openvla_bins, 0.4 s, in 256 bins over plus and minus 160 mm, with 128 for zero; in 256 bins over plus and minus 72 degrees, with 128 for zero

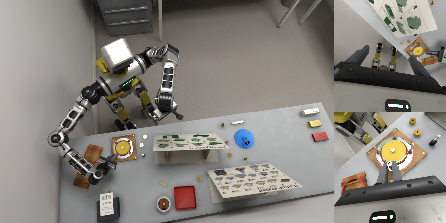R -332 278 1237, 25 -36 90, 93 35 -12, 12. L -11 26 1026, -2 36 93, -78 58 -24, 110. Base. Camera 1329, 2 -36 -93

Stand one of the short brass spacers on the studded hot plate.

128 131 136 128 128 128 1 128 128 128 128 128 128 255 128 128 128
